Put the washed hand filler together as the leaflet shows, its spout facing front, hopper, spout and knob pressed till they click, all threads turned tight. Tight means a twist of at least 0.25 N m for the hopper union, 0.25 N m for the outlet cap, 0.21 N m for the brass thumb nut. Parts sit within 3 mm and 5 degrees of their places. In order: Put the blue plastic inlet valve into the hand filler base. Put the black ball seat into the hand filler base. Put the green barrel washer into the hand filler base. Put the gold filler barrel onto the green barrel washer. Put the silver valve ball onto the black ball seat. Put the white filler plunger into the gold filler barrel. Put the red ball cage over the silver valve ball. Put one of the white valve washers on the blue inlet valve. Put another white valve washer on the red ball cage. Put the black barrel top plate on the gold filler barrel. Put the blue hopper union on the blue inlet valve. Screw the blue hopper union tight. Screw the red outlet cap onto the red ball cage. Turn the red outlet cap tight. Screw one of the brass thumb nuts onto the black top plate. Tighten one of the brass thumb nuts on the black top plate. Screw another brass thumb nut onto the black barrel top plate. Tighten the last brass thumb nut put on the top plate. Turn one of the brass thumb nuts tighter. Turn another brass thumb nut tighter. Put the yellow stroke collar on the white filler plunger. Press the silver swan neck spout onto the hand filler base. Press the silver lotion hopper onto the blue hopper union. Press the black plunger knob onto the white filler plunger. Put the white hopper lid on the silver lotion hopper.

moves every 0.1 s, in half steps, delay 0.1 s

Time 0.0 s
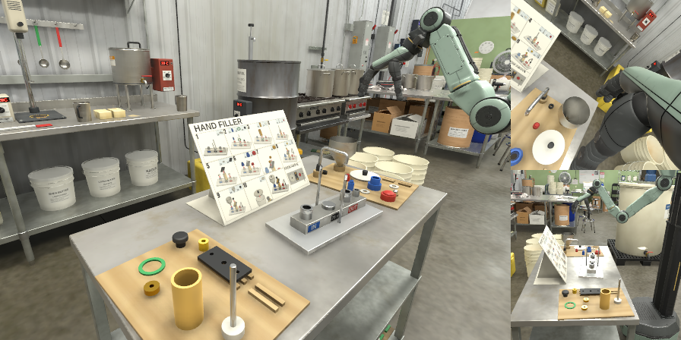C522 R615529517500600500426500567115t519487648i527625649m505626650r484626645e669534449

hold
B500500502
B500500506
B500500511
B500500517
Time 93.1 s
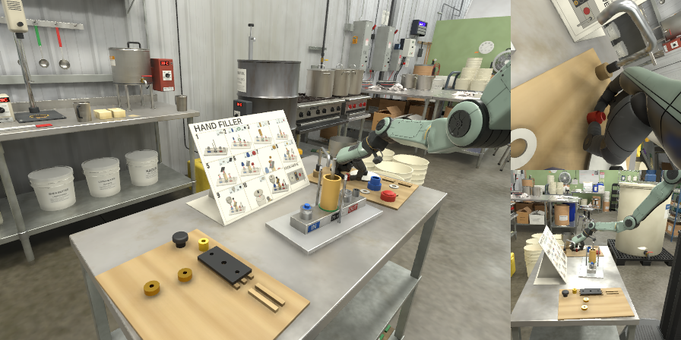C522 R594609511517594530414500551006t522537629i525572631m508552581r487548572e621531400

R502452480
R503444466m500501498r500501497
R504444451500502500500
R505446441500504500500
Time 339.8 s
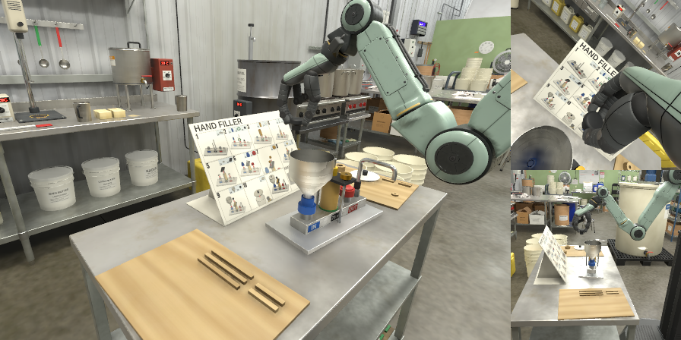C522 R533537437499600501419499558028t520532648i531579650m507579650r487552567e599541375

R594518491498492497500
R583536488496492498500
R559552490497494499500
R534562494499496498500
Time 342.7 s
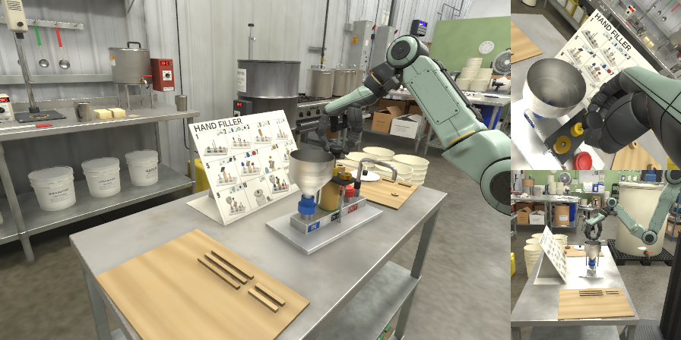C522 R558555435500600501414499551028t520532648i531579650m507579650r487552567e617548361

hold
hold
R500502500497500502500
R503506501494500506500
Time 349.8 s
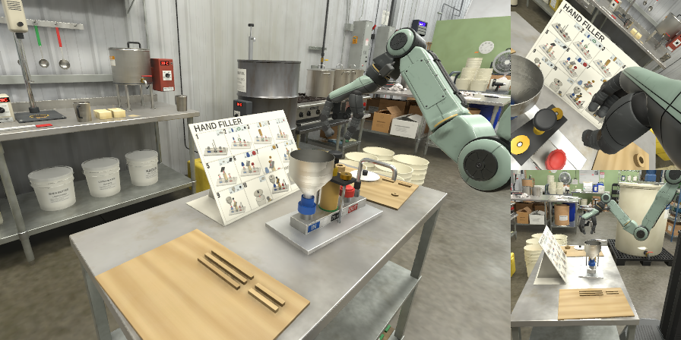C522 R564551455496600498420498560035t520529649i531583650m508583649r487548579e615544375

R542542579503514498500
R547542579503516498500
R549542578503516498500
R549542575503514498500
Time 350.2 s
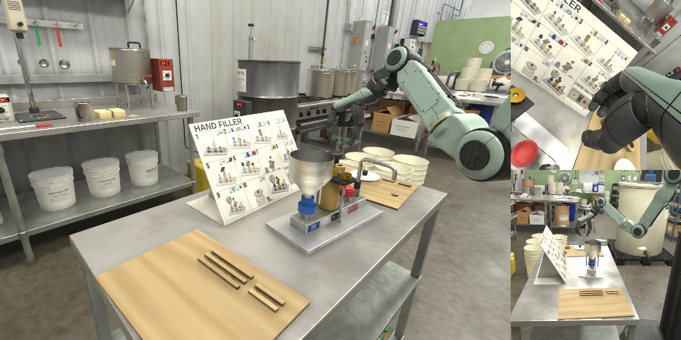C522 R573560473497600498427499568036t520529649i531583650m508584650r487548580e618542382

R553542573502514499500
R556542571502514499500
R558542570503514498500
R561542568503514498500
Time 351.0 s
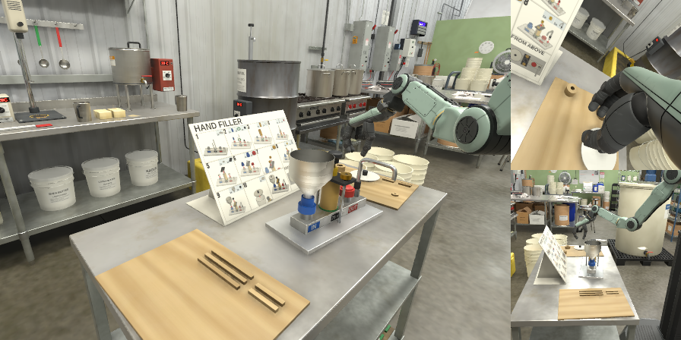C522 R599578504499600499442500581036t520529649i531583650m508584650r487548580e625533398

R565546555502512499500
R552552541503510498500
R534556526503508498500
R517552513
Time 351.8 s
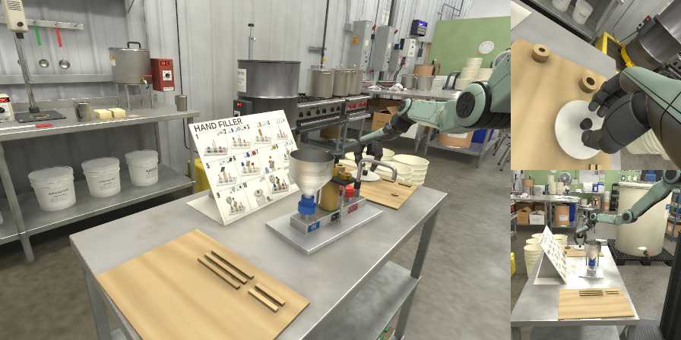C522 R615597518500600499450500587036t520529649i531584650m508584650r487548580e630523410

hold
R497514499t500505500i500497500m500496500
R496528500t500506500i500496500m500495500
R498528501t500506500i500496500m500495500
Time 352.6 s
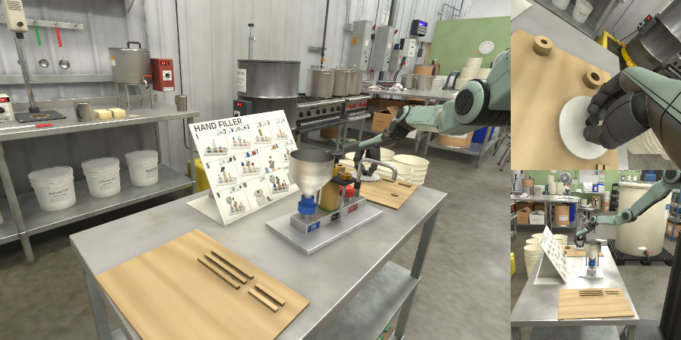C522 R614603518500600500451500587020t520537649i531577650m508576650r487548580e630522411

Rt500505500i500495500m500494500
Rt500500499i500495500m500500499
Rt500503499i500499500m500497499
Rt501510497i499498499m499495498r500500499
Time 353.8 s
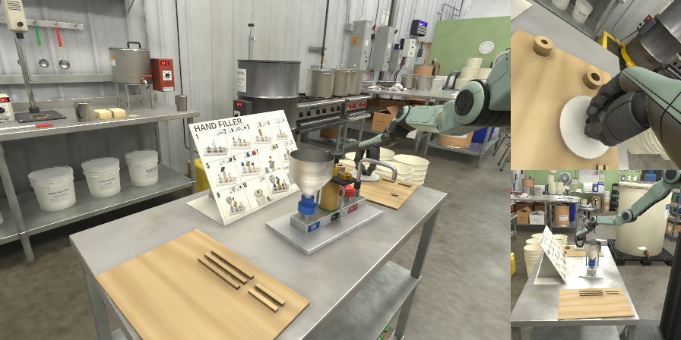C522 R614603518500600500451500587012t520541649i531573650m508572651r487548573e630522411

R497474499r500501497
R489456493500498500500
R475442485500496500500
R458440476498492501500t500513496i499494498r500502499
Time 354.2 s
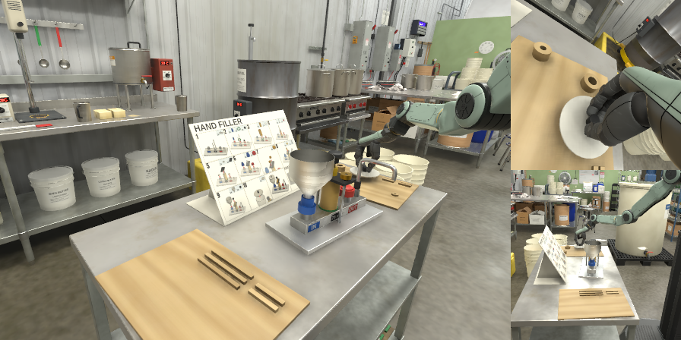C522 R613597518500600501450500587012t520541649i531573650m508572651r487550569e630524409

R440442466498488501500t500515495m499492496
R431446457500484500500t500516495i499492498m499491496r500502499
R428450452498484501500
R428450450497484499500
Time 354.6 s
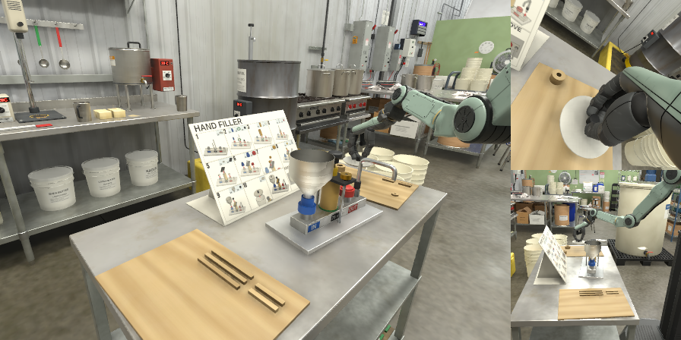C522 R602584511500600501443499582011t520542649i531572650m508571650r487552568e625530402

R430450449497484499500
R431450446498484501500
R432450445498482501500
R435450441498482501500
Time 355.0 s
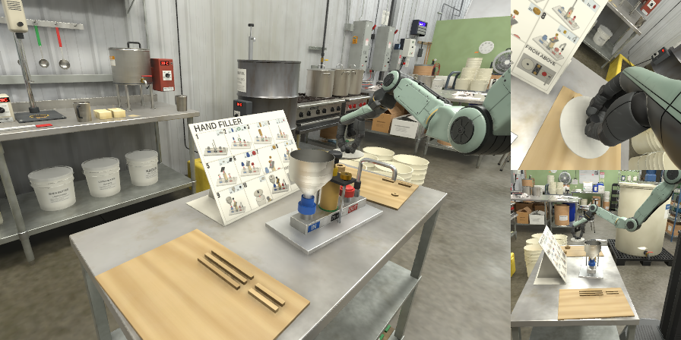C522 R586573499501600501434499575011t519542649i531572650m508571650r487552568e620534396

R437450440497484502500
R438450439497484502500
R440450438498482501500
R442450434497482499500
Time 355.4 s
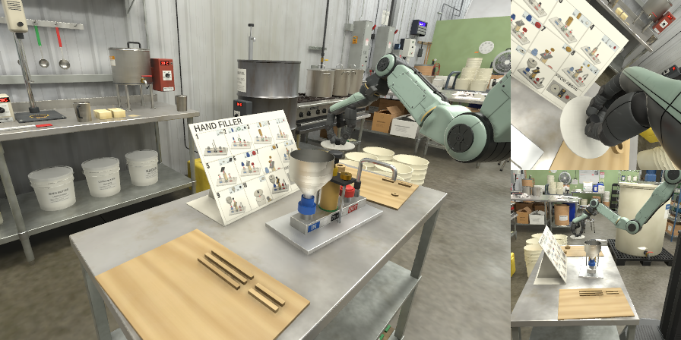C522 R573562486500600501425499566011t519542649i531572650m508571650r487552568e616537391

R444450433497482499500
R448450431498482501500
R448450428498482501500
R450450427497482499500
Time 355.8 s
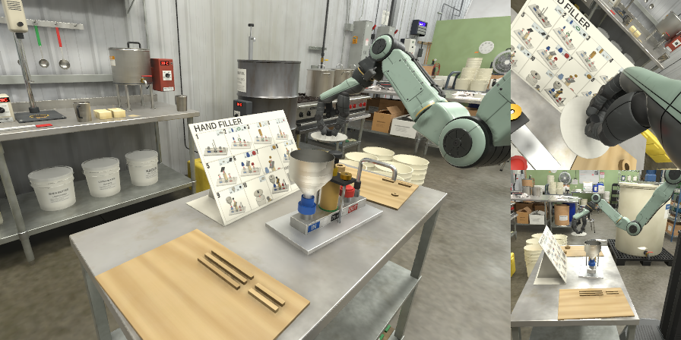C522 R562553473500600501418500557011t519542649i531572650m508571650r487552568e612538388

R453450425497482499500
R457454423497482502500
R458462421497480502500
R458474413497478499500
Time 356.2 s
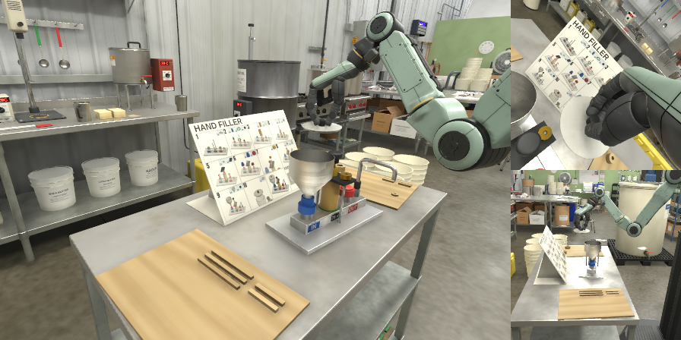C522 R551540454500600501410500544011t519542649i531572650m508571650r487552568e607538385

R462488409497478499500
R466496407498478501500
R469500404498478501500
R474514418497480499500
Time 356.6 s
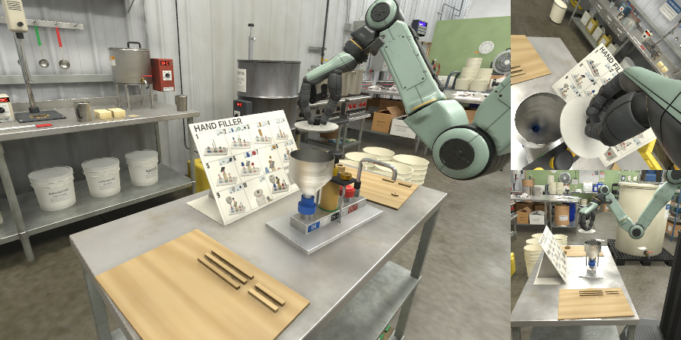C522 R544537437500600501405500531011t519542649i531572650m508571650r487552568e604541379

R482534439497486499500
R490544464498492501500
R498544485498496501500
R500530496
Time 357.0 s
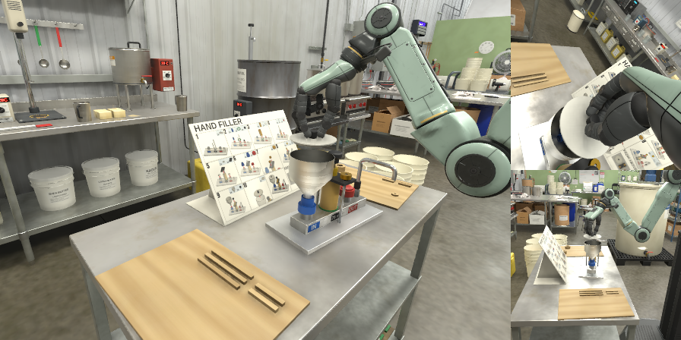C522 R539543421500600500402500519011t519542649i531572650m508571650r487552568e606545369

R500512500
hold
hold
R501502502502500499500
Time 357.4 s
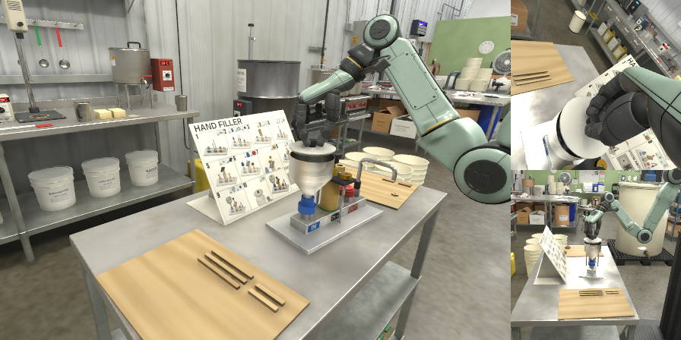C522 R539547420500600500402500518011t519542649i531572650m508571650r487552568e608546367

R501504502
R502504499503500498500
R502504499506500499500
R500508500
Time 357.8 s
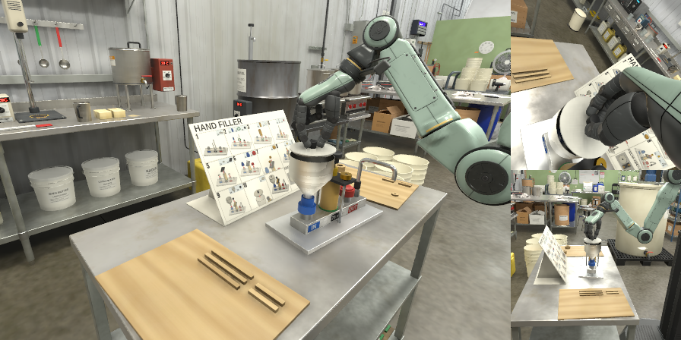C522 R539548421501600502402501518011t519542649i531572650m508571650r487552568e608546366

R500512500
R501508497t499515495i498492497m500492497
R500504496
R499500494
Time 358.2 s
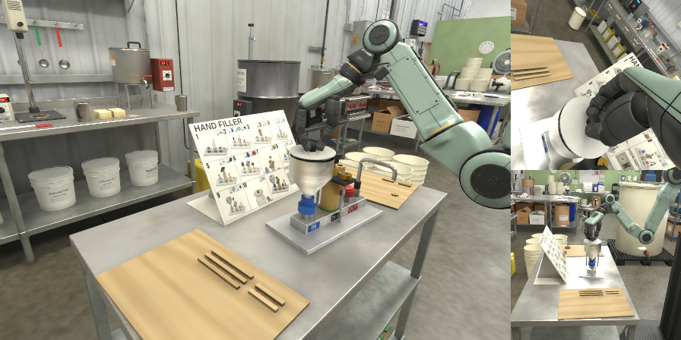C522 R539550420501600503402501518011t519542649i530572650m508572650r487552568e609546365

R499500494498500501500
hold
R500502500496500500500
R499502503
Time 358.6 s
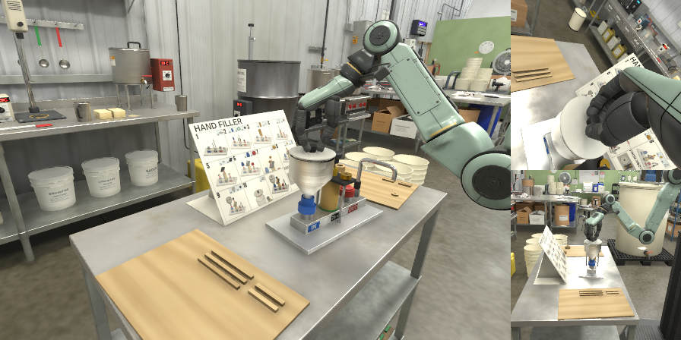C522 R539550419501600502402500518011t518541649i530571650m508572651r487552568e609547364

R500502504496500500500
R501504502496500500500
R501504502497498502500t502516495
R501504502
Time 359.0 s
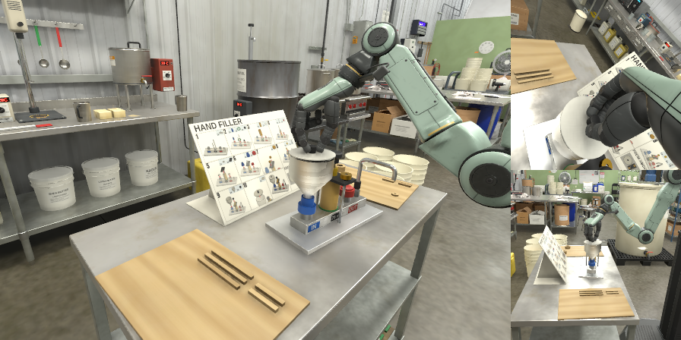C522 R539551420500600499402501518011t518541649i530571650m508572651r487552568e609546365

R501506502500500500500
hold
hold
hold
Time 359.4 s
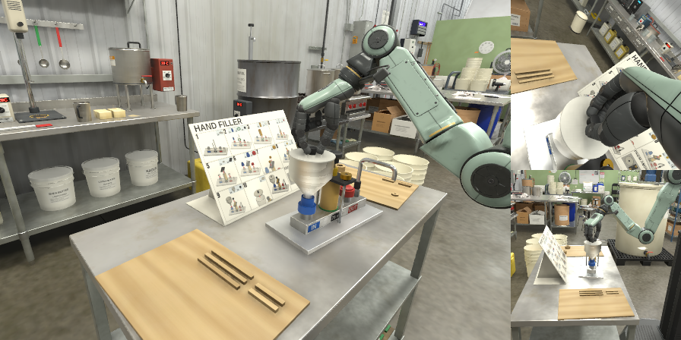C522 R539552420500600498402500517011t518541649i530571650m508572650r487552568e609546365

Rt501508498i500496499m500496499
Rt499500500i500500501m500499500
Rt500499500i500501500m500501500
hold
R500502500t500500499i500501499m500501499
R500500500t500499500i500501500m500502500
R500488500t500495500i499505500m500506500r500500501
R500472500t501491500i499510500m500509500r500498505
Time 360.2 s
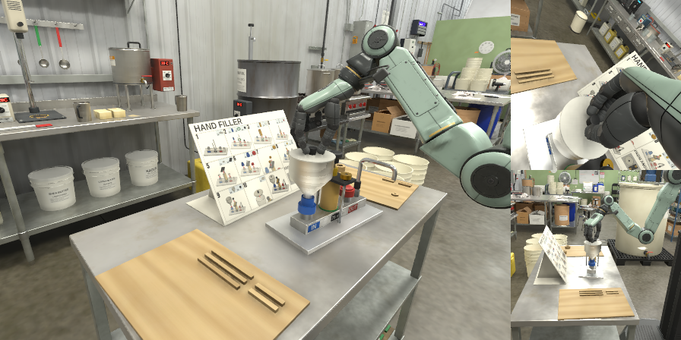C522 R539551420500600498402500518017t518538649i531574650m508574650r487552568e609546365

R500458500t501490500i500511500m500509500r500499506
R500452500t501490500i501511500m500509500r500499506
R500458500t501491500i501510500m500509500r500499506
R500470500t500490499i500510500m500510499r500498505
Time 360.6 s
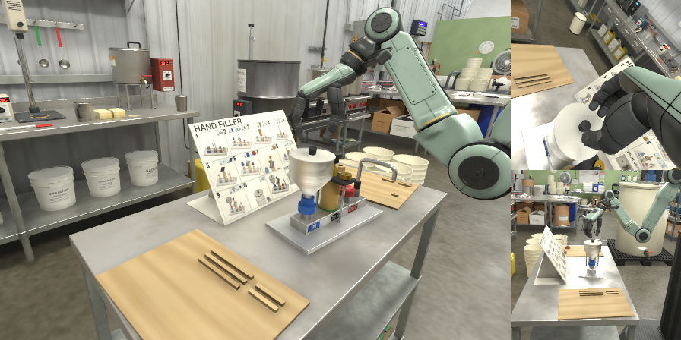C522 R539542420500600499402500518041t519527649i531587650m508586650r487551575e606545369

R500484500t500491499i500508500m500508499r500498504
Rt500494500i500504500
Ri500501500m500502500
hold
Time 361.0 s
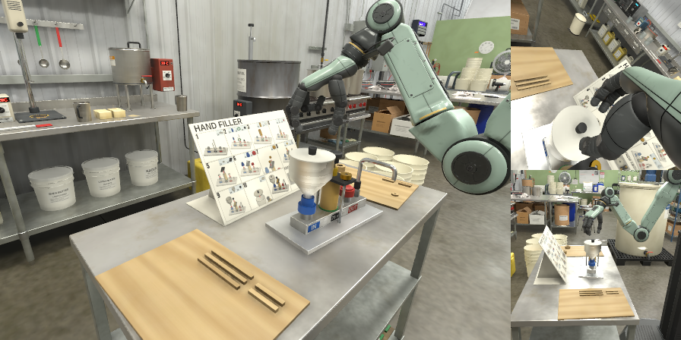C522 R539539420500600498402500518061t519516649i531596650m508595649r487548579e605543372

R500498500
R500488500e498488501
R500474500e500472500
R500460500e498460501
R500454500e498458504
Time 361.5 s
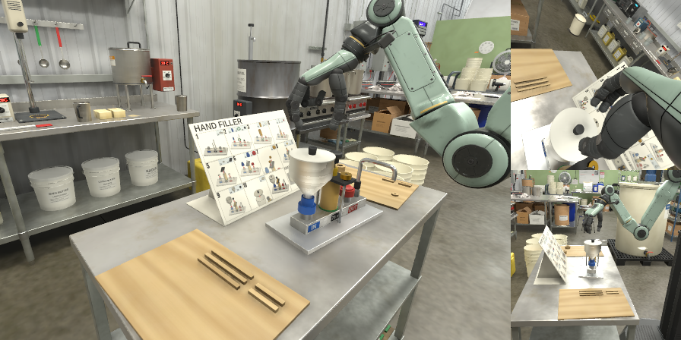C522 R539535420500600498402500518061t519516649i531596650m508595650r487548579e604541372

R500456500e498458501
R500468500e502462496
R500486500e504478495
hold
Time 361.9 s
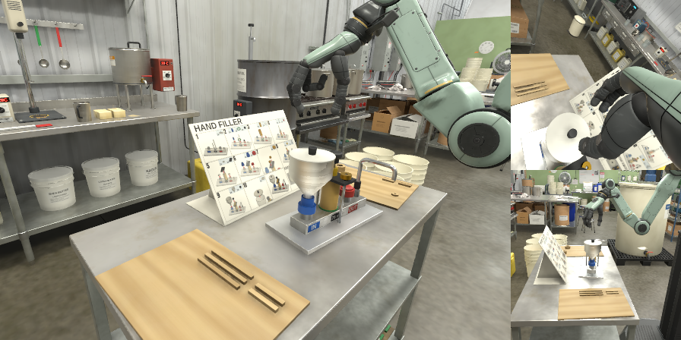C522 R539527420500600498402500518061t519516649i531596650m508595650r487548579e604531372

hold
hold
hold
hold
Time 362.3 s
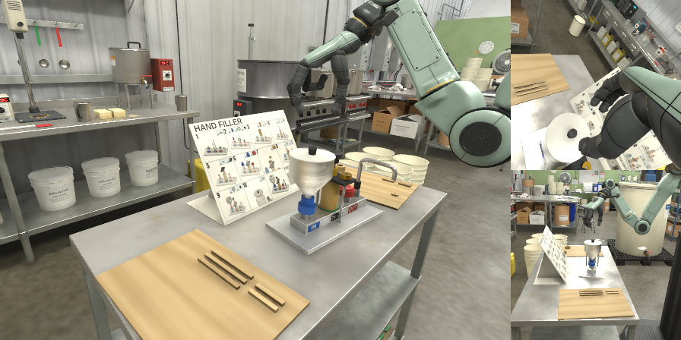C522 R539527420500600498402500518061t519516649i531596650m508595650r487548579e605531372

hold
hold
hold
hold
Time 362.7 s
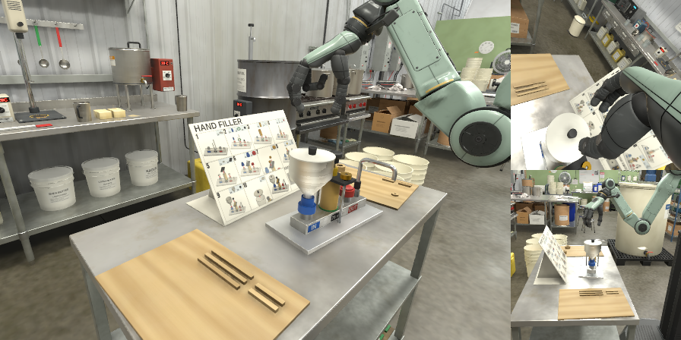C522 R539527420500600498402500518061t519516649i531596650m508595650r487548579e605531372

hold
hold
hold
hold
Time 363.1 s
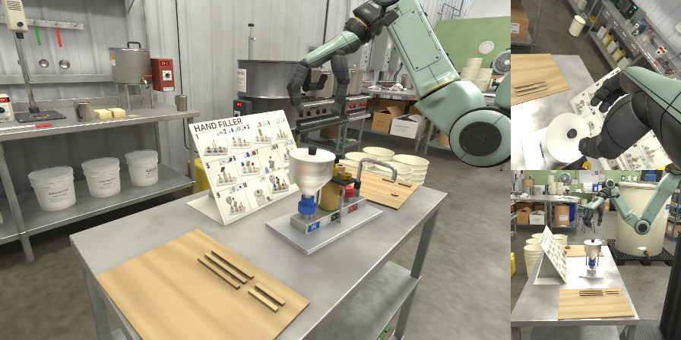C522 R539527420500600498402500518061t519516649i531596650m508595650r487548579e605531372

done
